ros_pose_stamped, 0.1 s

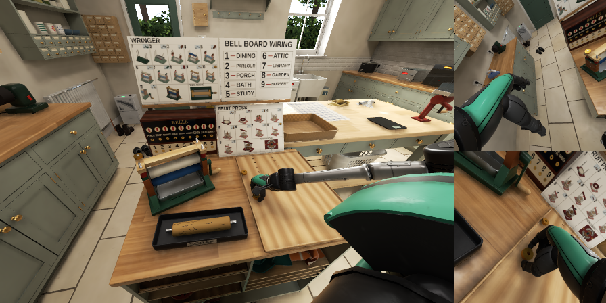R 395 -372 22, 1 1 -100, 100 -8 1, 18, tips 15 23 124, 15 69 126, 6 43 74, -10 40 66, -22 39 59. L 419 338 505, 0 0 -100, -100 0 0, 96, tips 15 12 123, 21 -106 124, 4 -106 125, -13 -107 122, -28 -104 102. Base. Head -29 35. Camera 89 -43 575, 70 -40 -59, -49 -87 1
right_pose: {position: {x: 0.3951, y: -0.3722, z: 0.0223}, orientation: {x: 0.733, y: 0.680, z: 0.006, w: 0.000}}
right_gripper: {position: 0.0177}
right_thumb: {thumb_x: 0.0152, thumb_y: 0.0233, thumb_z: 0.1245}
right_index: {index_x: 0.0151, index_y: 0.0686, index_z: 0.1258}
right_middle: {middle_x: 0.0065, middle_y: 0.0433, middle_z: 0.0738}
right_ring: {ring_x: -0.0098, ring_y: 0.0400, ring_z: 0.0656}
right_little: {little_x: -0.0216, little_y: 0.0392, little_z: 0.0592}
left_pose: {position: {x: 0.4194, y: 0.3377, z: 0.5053}, orientation: {x: 0.707, y: -0.707, z: -0.001, w: 0.001}}
left_gripper: {position: 0.0960}
left_thumb: {thumb_x: 0.0150, thumb_y: 0.0120, thumb_z: 0.1231}
left_index: {index_x: 0.0211, index_y: -0.1056, index_z: 0.1242}
left_middle: {middle_x: 0.0040, middle_y: -0.1062, middle_z: 0.1253}
left_ring: {ring_x: -0.0125, ring_y: -0.1069, ring_z: 0.1215}
left_little: {little_x: -0.0281, little_y: -0.1044, little_z: 0.1022}
base: {forward: 0.0000, left: 0.0000, turn_left: 0.000}
head: {pan: -0.512, tilt: 0.609}

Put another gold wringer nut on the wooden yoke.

right_pose: {position: {x: 0.3952, y: -0.3722, z: 0.0223}, orientation: {x: 0.733, y: 0.680, z: 0.006, w: 0.000}}
right_gripper: {position: 0.0116}
right_thumb: {thumb_x: 0.0152, thumb_y: 0.0273, thumb_z: 0.1245}
right_index: {index_x: 0.0151, index_y: 0.0626, index_z: 0.1258}
right_middle: {middle_x: 0.0065, middle_y: 0.0435, middle_z: 0.0736}
right_ring: {ring_x: -0.0098, ring_y: 0.0400, ring_z: 0.0654}
right_little: {little_x: -0.0214, little_y: 0.0391, little_z: 0.0592}
left_pose: {position: {x: 0.4195, y: 0.3377, z: 0.5052}, orientation: {x: 0.707, y: -0.707, z: -0.001, w: 0.001}}
base: {forward: 0.0000, left: 0.0002, turn_left: 0.000}
